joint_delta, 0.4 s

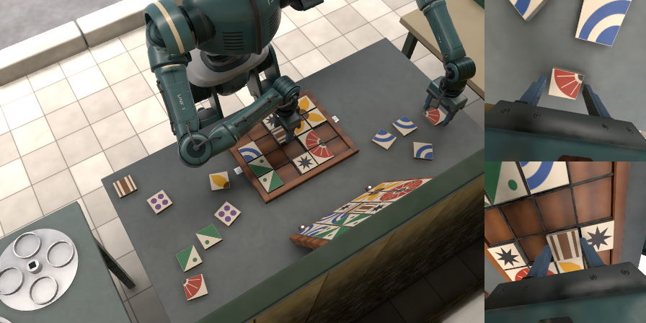R joints 63 16 -88 116 64 -96 8, 295 3 36, 0 1 -100, -100 0 0, 55. L joints 87 62 -110 74 -85 68 -78, 491 462 22, 1 1 -100, -100 -1 -1, 70. Torso joints 421. Base. Camera 926 -475 1220, -44 23 -87, 51 86 -3

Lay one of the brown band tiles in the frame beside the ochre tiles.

R500500500500500500500515 L500500500500500500500477 B500500500
